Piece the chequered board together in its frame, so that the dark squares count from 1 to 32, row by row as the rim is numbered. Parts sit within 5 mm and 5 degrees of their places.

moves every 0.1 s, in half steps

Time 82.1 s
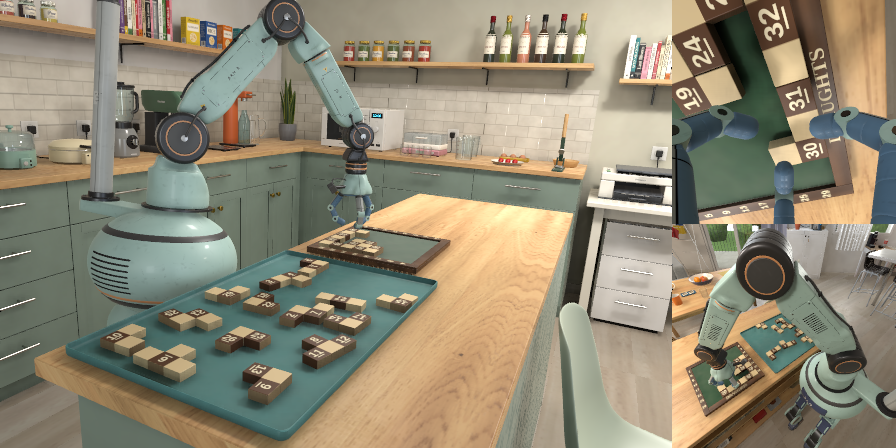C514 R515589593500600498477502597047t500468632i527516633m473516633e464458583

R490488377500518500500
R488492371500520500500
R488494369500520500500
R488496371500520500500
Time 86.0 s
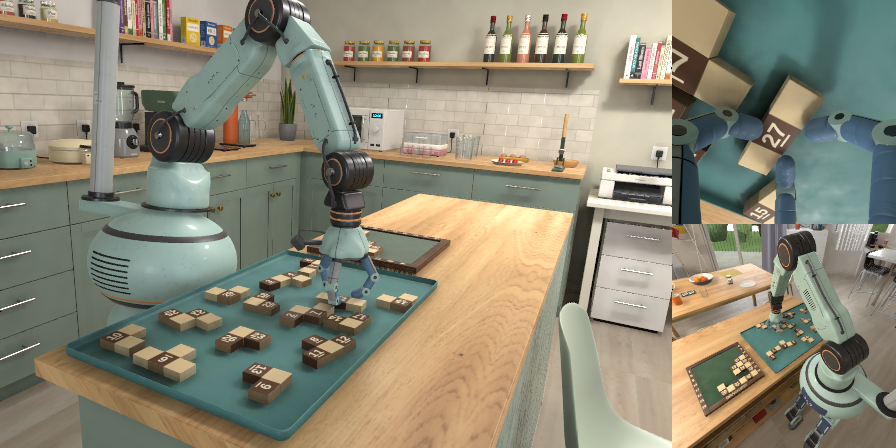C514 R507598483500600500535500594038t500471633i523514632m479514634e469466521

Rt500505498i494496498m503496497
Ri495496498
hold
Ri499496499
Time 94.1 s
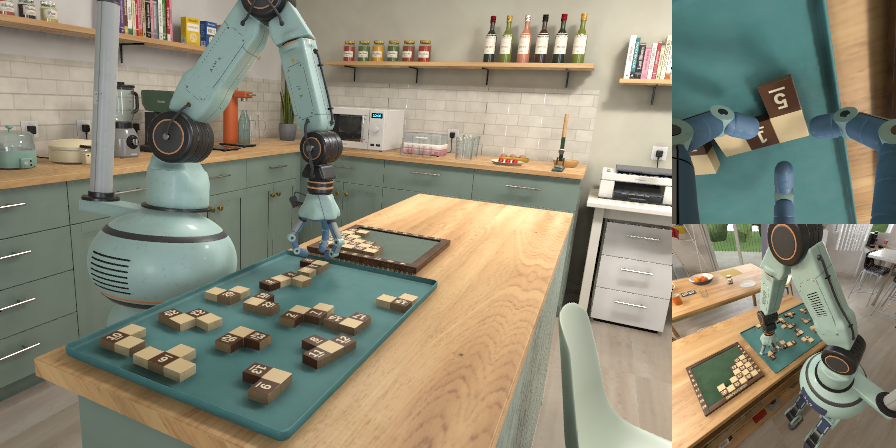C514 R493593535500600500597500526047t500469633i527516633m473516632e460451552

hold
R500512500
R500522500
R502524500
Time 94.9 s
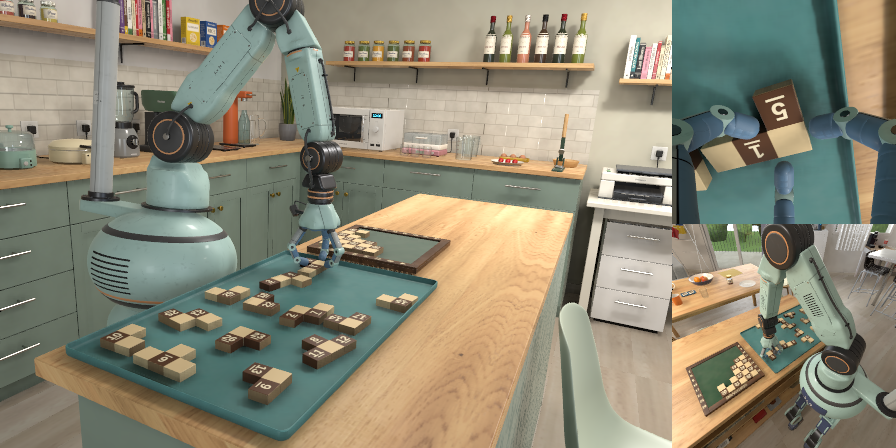C514 R493598535500600500596500526047t500469633i527516633m473516632e465454551

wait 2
Rt500504500i495497500m504498500
hold
Rm504498500
Rt500505500i495497500m504497500
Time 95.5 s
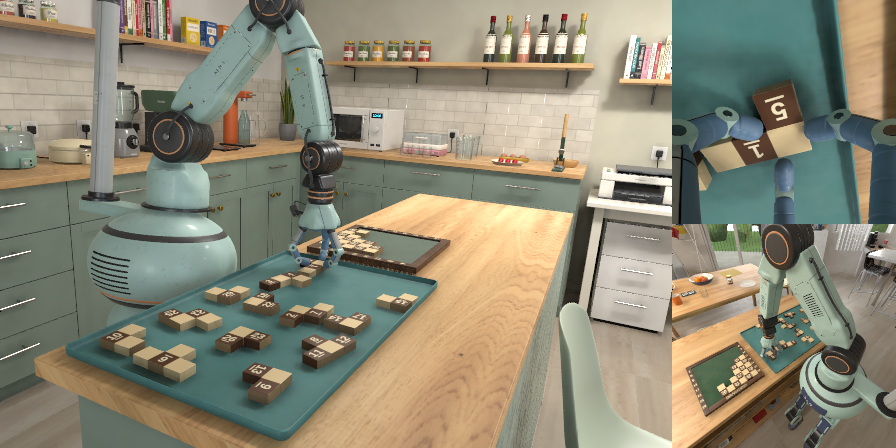C514 R493598535500600500596500526039t500472633i523513633m476514632e465454551

Rt500505500i495497500m504497500
Rt500499500i500499500
Rt500501499i497498498m502499499
Rt500503497i494496496m504497497
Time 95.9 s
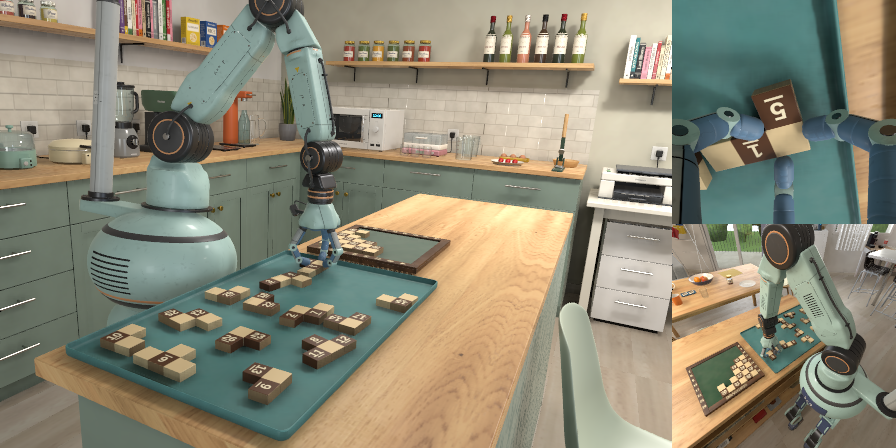C514 R493598535500600500596500526036t500473633i522513634m478512633e465454551

hold
Rt500504498
hold
hold
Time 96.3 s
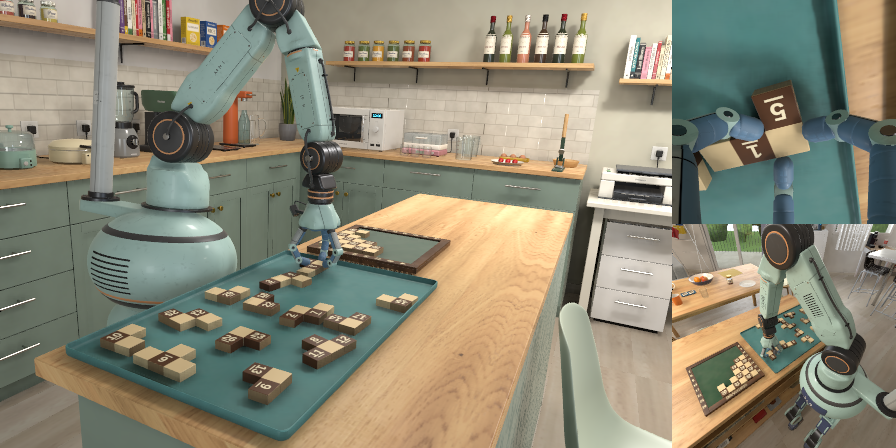C514 R493598535500600500596500526036t500473633i522513633m478512633e465454551

R500482500
R502464502
R517462515
R539470530
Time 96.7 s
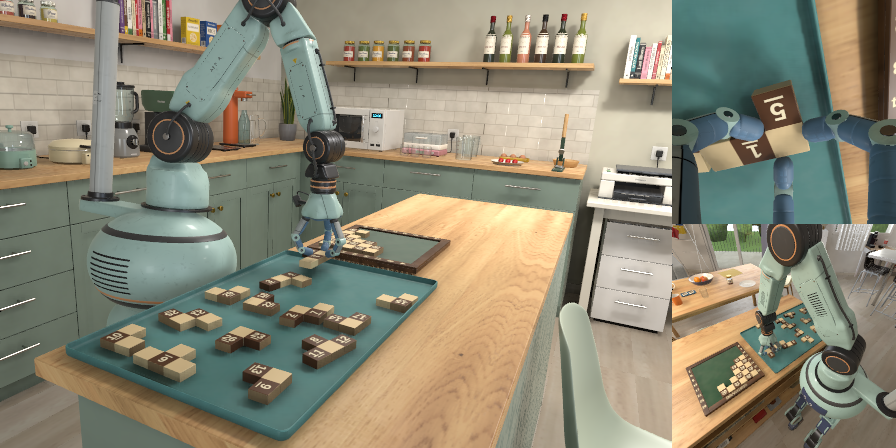C514 R496592537500600500596500526036t500473633i522513633m478512633e461451553

R564478549
R581482562502500500500
R589484568
R593486571
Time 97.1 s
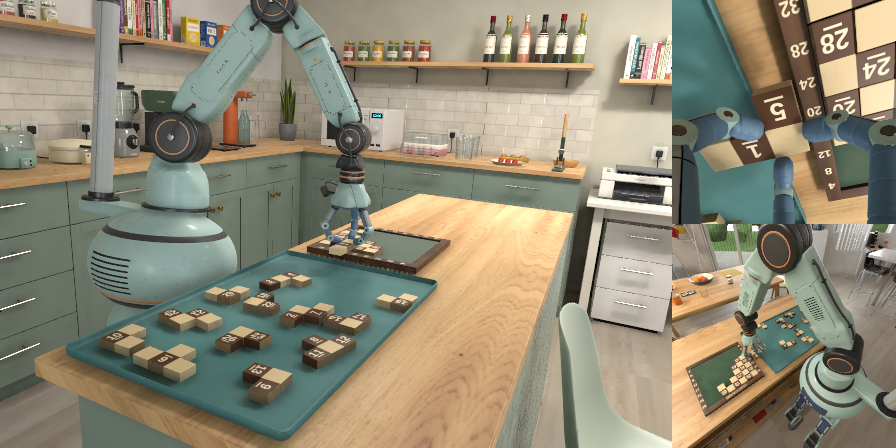C514 R513588550500600500596500526036t500473633i522513633m478512633e463453560

R591490570
R595492573
R593494571
R593496571
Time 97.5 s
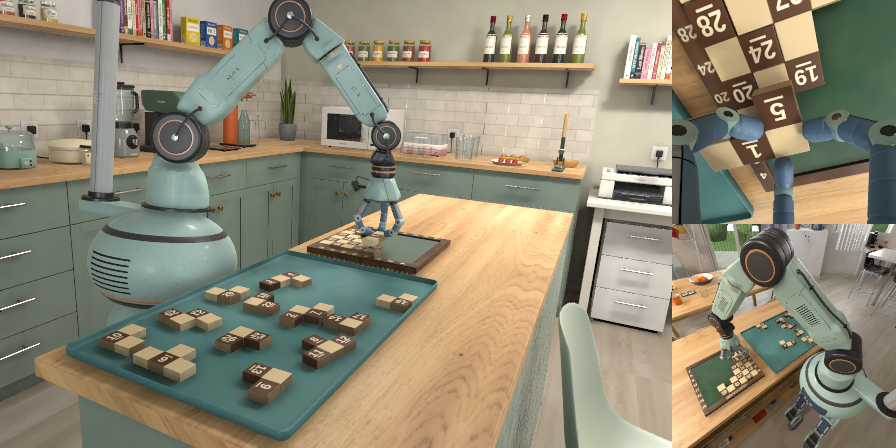C514 R533586566499600500596501526036t500473633i522513633m478512633e471460567

R595498573502498498500
R593500573
R593502571
R593504569
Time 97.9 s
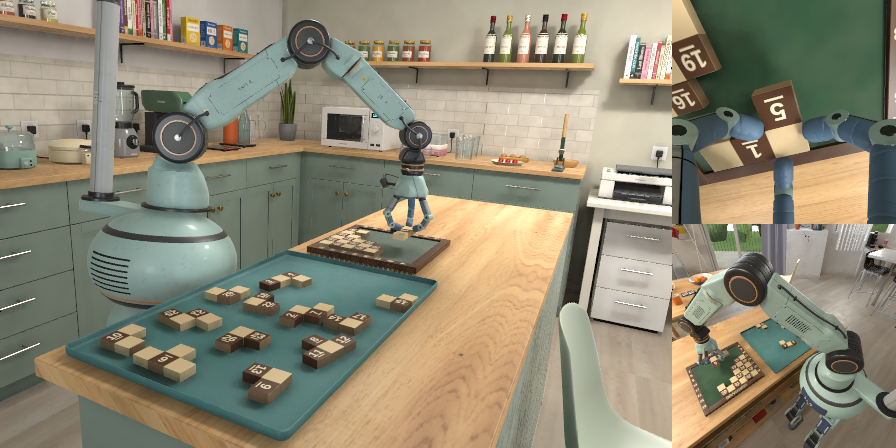C514 R551586580499600500596501527036t500473633i522513633m478512633e481472573

R583506562
R573508558
R560510545
R546512534i495496497m505498497
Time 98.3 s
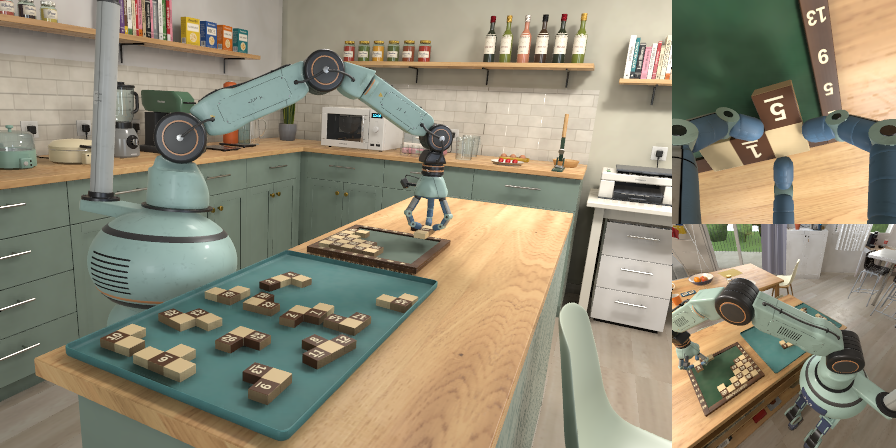C514 R567588592499600500596501527036t500473633i522513633m478512633e490487578

R531512522
R518510511
R508506504
hold
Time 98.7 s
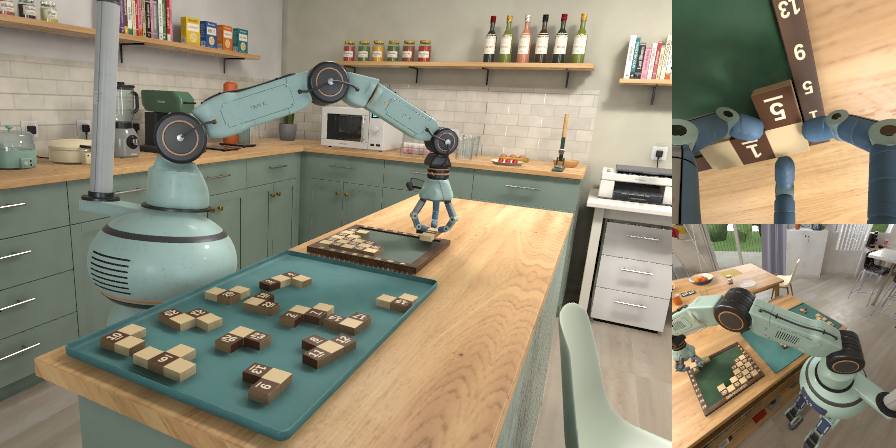C514 R572591596500600500596500527036t500472633i522513633m479513632e493494579

hold
hold
R500502500
R500506500498500500500
R500510500m503496498
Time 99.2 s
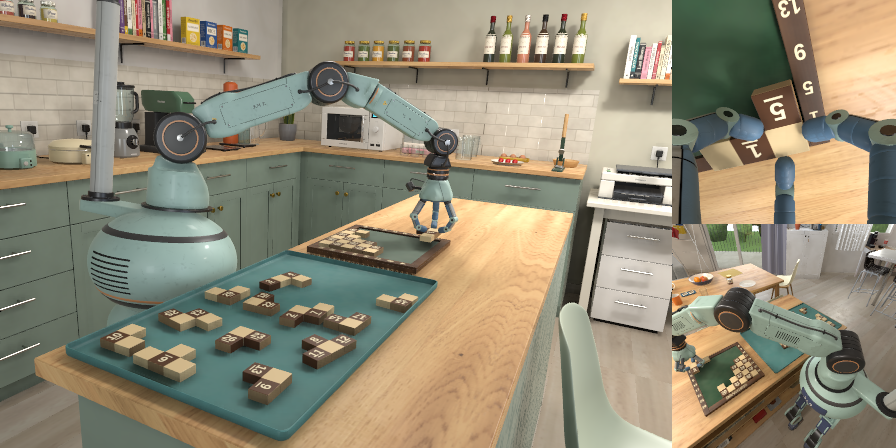C514 R572591596500600500596500527036t500472633i522513633m479513632e493494579

R500512500498500500500
R500512500
R500510500
R500508500
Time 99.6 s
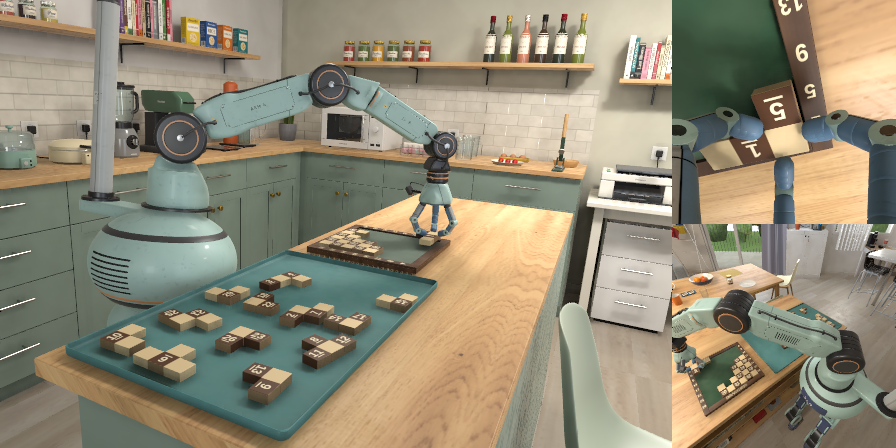C514 R572593596500600499596500527036t500472633i522513633m479512632e493496580

R500508500
R500506500
R500504500
R500504500
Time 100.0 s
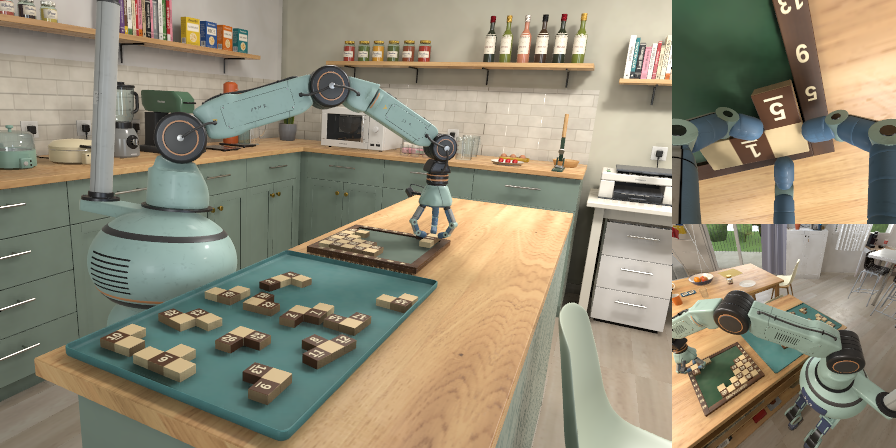C514 R572595596500600499596500527036t500472633i522512633m479512632e494496580

R500506500
R502506500
R504504500i496496498m503496498
R504502500
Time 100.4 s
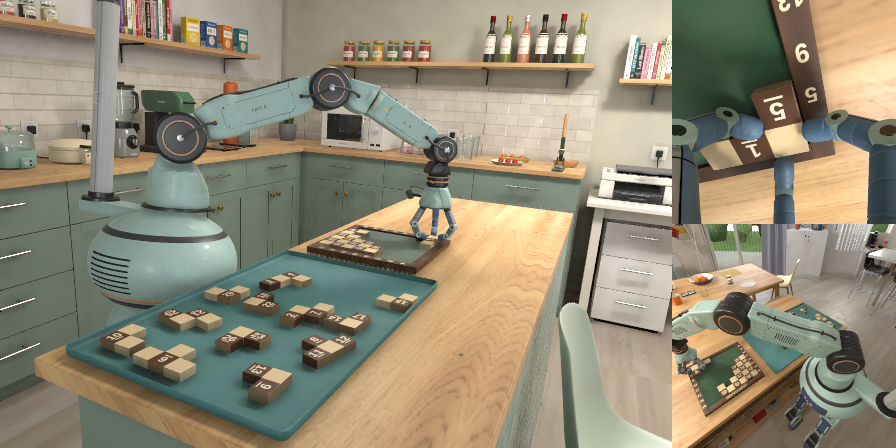C514 R572596596500600499596500527036t500472633i522512633m479512632e494498580

R502502500
hold
hold
Rt500503499i497498499m502497499
Rt500501500i499499500m501499500
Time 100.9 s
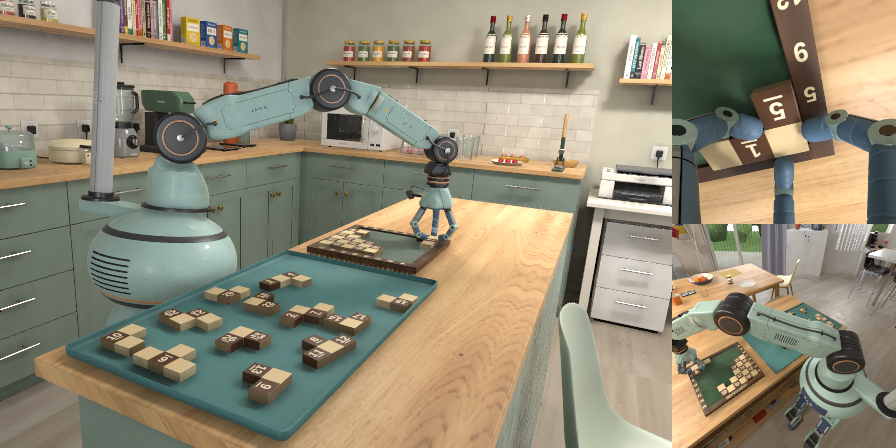C514 R572596596500600499596500527036t500472633i522512633m479512632e494498580

Rt500499500i501501500m499501500
Rt500496500i503502500m497502500
Rt500495500i505503500m495503500
Rt500497500i505503500
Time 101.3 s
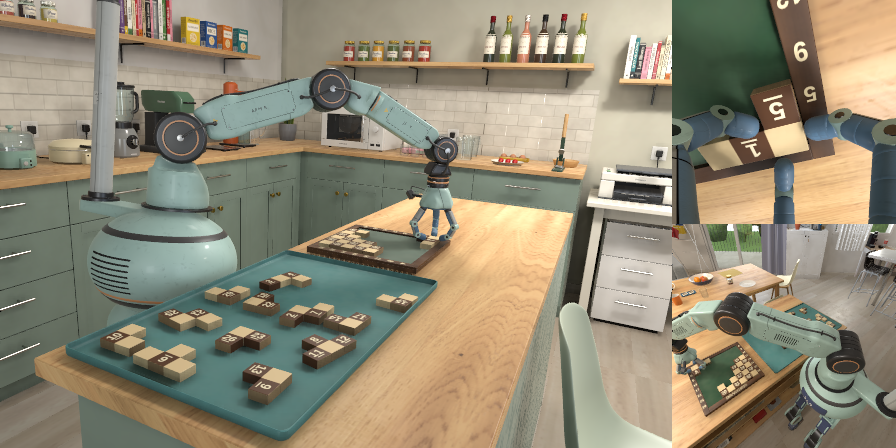C514 R572596596500600499596500527044t500468633i525514633m476514632e494498580

Rt500500499i503502499
hold
R500496500
R500484500t500501500
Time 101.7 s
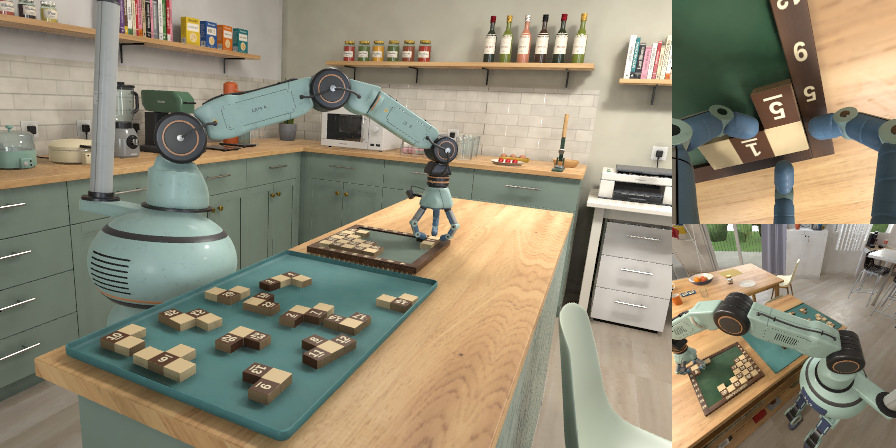C514 R572596596500600499596500527046t500468632i527516633m474515632e494498580

R494474496500498500500
R477472481500490500500
R454476460500480500500
R431480439500470502500
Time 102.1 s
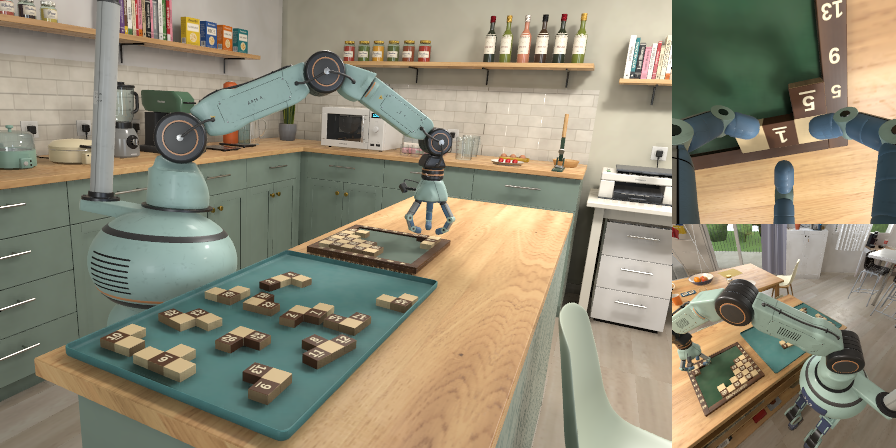C514 R565590589501600499593500537046t500469633i527516633m474515632e490488578

R414484422500464502500
R406488417500460500500
R402492415498458500500
R400494413498458502500
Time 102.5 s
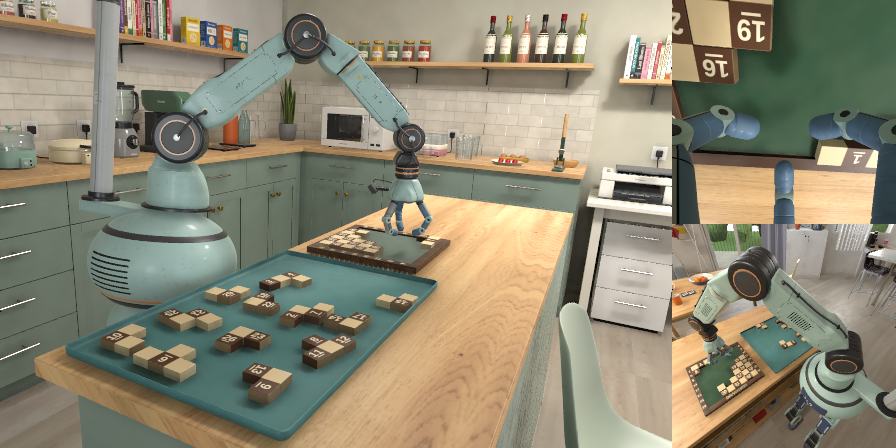C514 R545588571502600500577499563046t500469633i527516633m474515632e480469571

R402496413500458504500
R402498411500458502500
R402500411498458502500
R402500413498458502500
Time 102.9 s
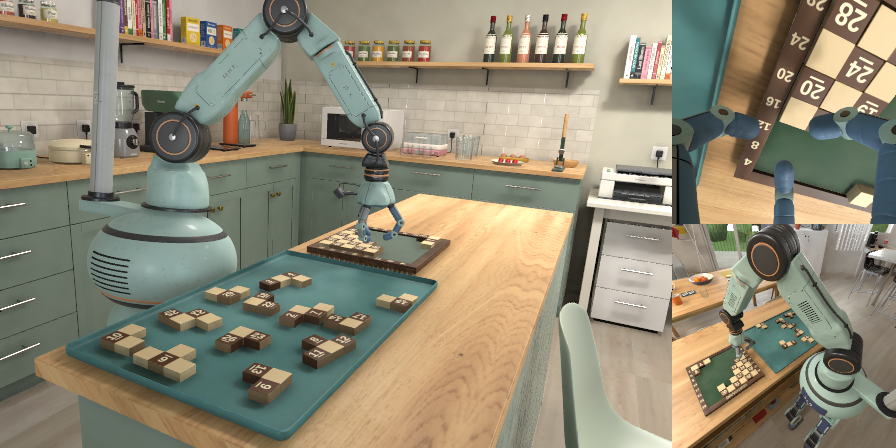C514 R524587552501600500554499584046t500469633i527516633m474515632e469458562

R402502413498458502500
R402504411498458502500
R404506413498458502500
R404506413498458502500
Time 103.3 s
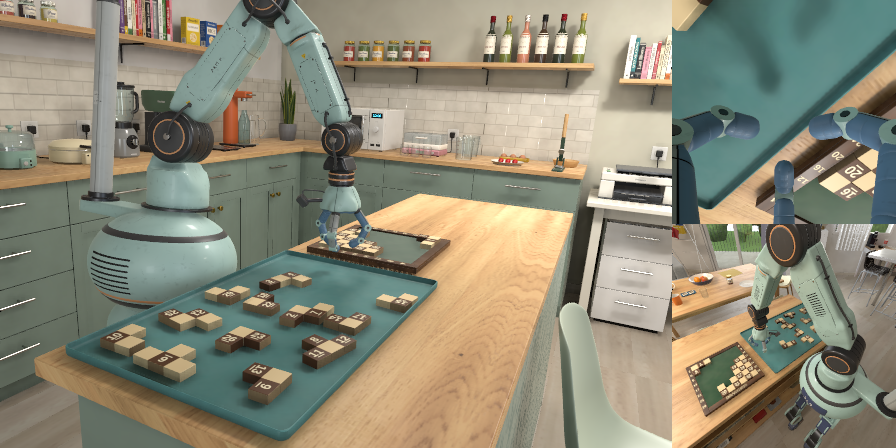C514 R503588533501600501524499597046t500469633i527516633m474515632e461451553

R406508415498460502500
R414510422498464502500
R425514432498468504500
R441514445498472504500
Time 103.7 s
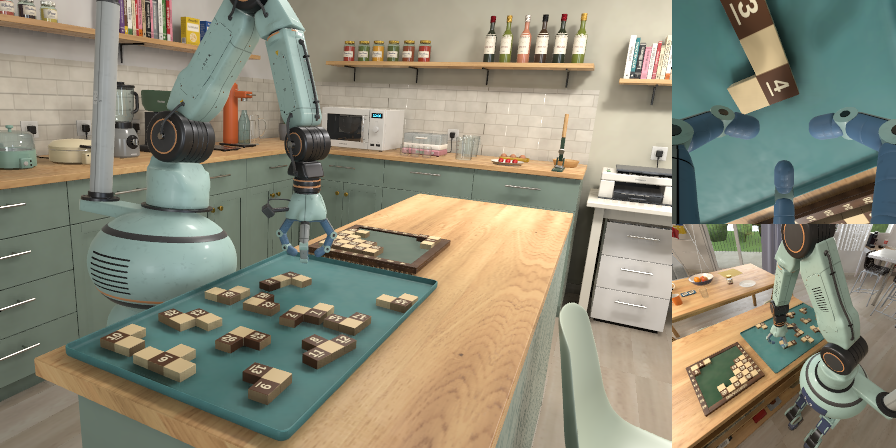C514 R485590517500600501498499600046t500469633i527516633m474515632e456449543

R454514458498478502500
R471514471500488502500
R483512483500494502500
R494508494498496500500
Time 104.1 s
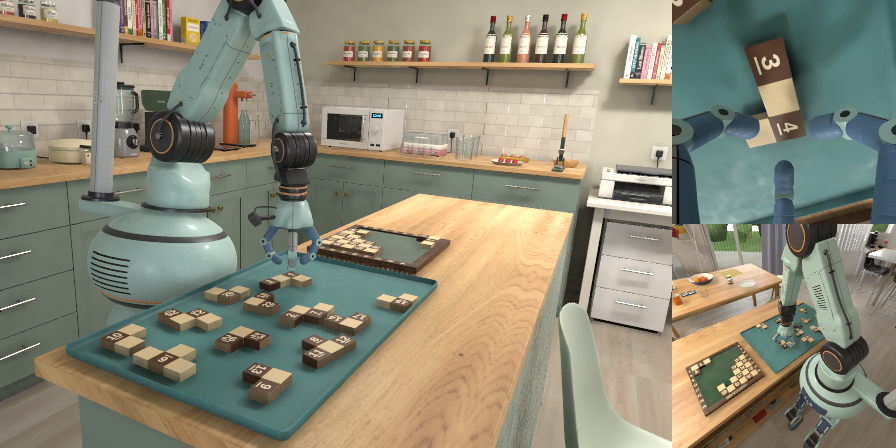C514 R479592512500600501489499599046t500469633i527516633m474515632e455450538

hold
R500500500
hold
hold
R500502500
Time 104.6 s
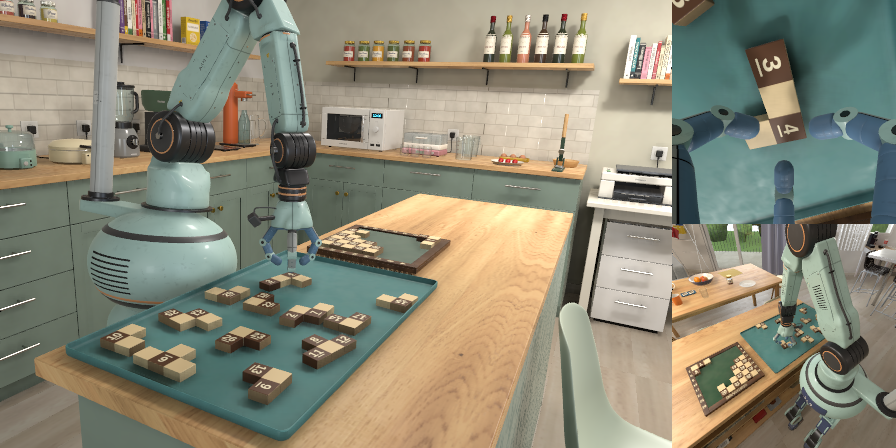C514 R479593511500600500489500599046t500469633i527516633m474515632e455450537

R502512502
R502524502500502500500
R502526500
R500520500
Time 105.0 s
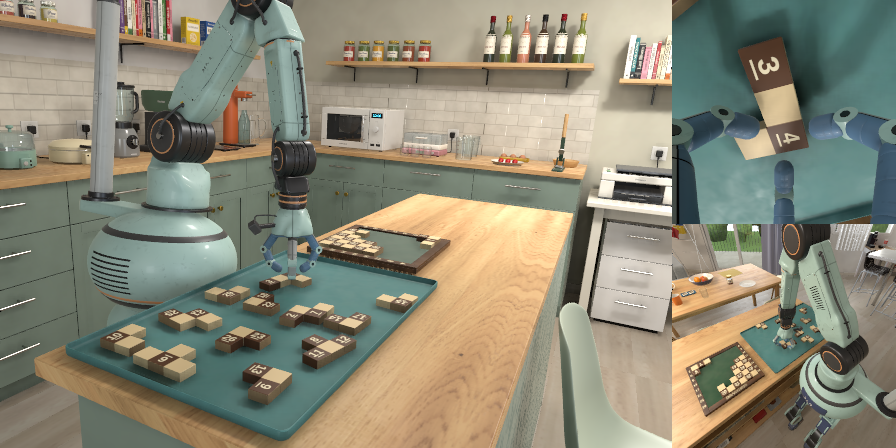C514 R479597512500600500490500599046t500469633i527516633m474515632e459453536

R500512500
R500506502
hold
R500500500
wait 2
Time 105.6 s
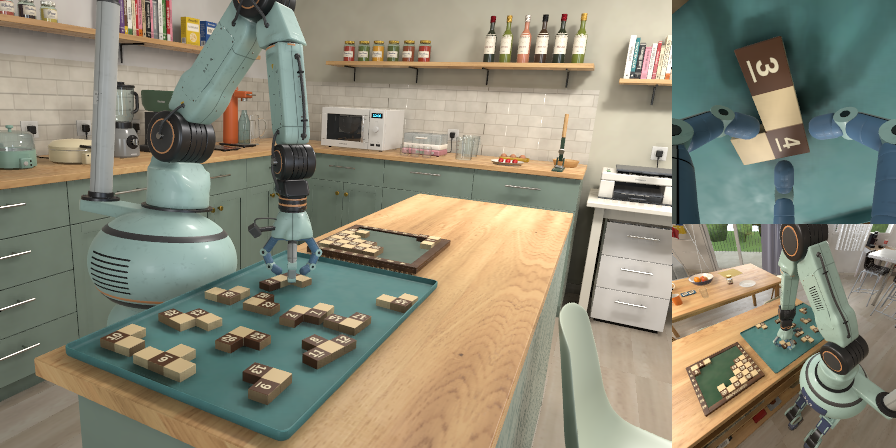C514 R479598512500600500490500599046t500469633i527516633m474515632e460454535

Rt500503500i496497500m504497500
hold
Rt500503500i496498500m504498500
Rt500506500i496498500m504498500
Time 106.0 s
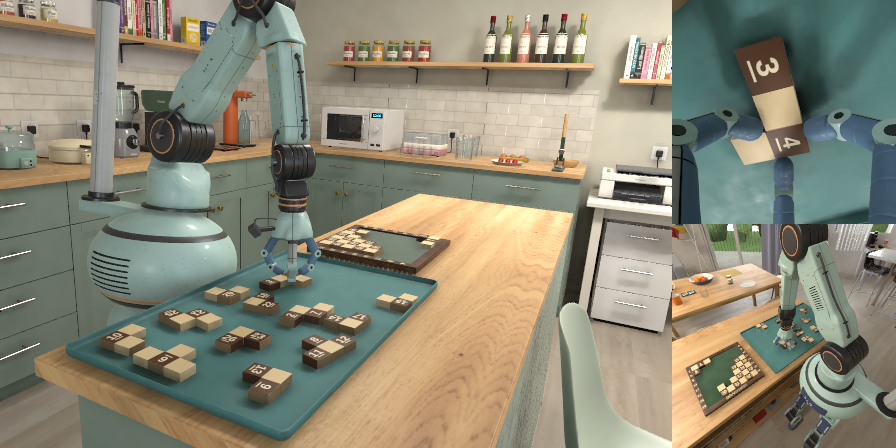C514 R479598512500600500490500599037t500472633i523513632m478513632e460454535

Ri496498500m504498500
Rt500499500i498499500m500499500
Rt500501498i497498498m503497498
Rt500503497i495497496m505496496
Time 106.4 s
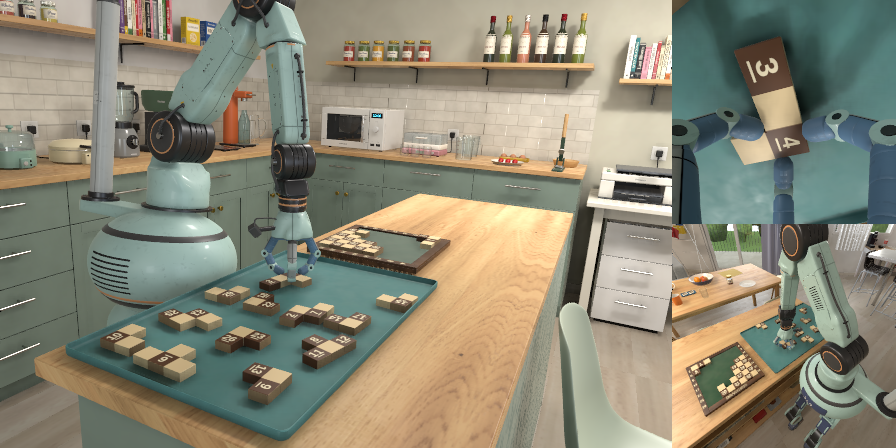C514 R479598512500600500490500599036t500473633i522513633m478512633e460454535

Rt500504498i496497497m505498497
hold
hold
R500482500
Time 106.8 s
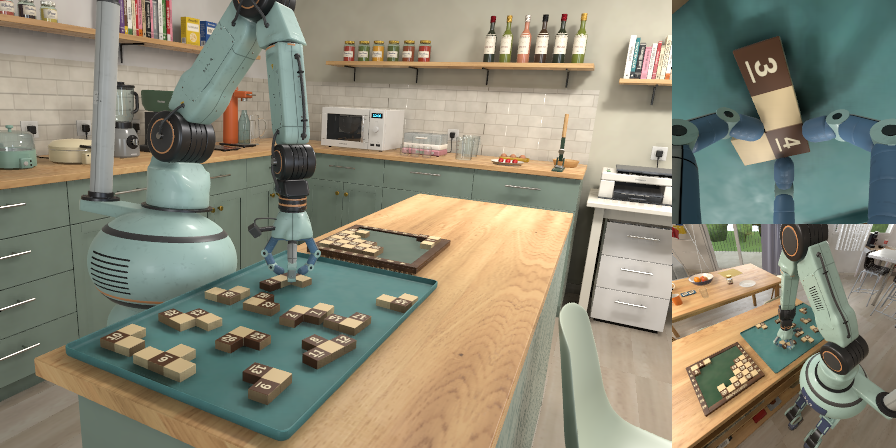C514 R479598512500600500490500599036t500473633i522513632m478513633e460454535

R502464502502504500500
R514464509502520500500
R531470516500538500500
R551478526500560500500
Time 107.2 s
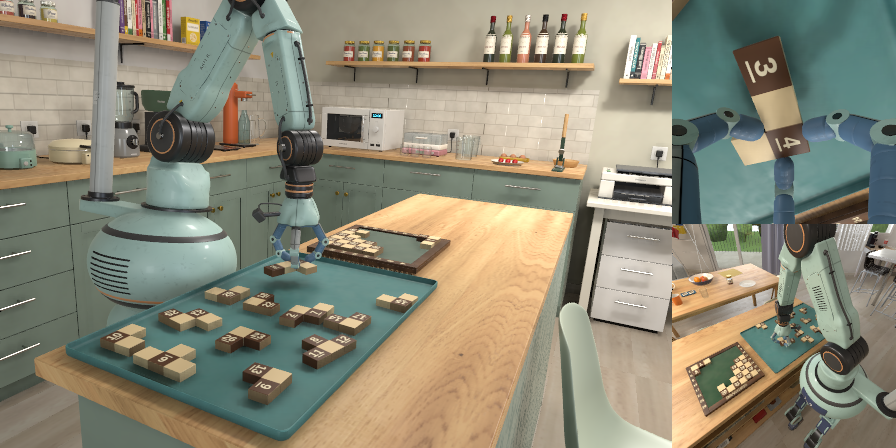C514 R484591514500600500511500599036t500473633i522513632m478513633e456450540

R562482533500576500500
R566486535502584500500
R570488537502588498500
R570490537502588498500
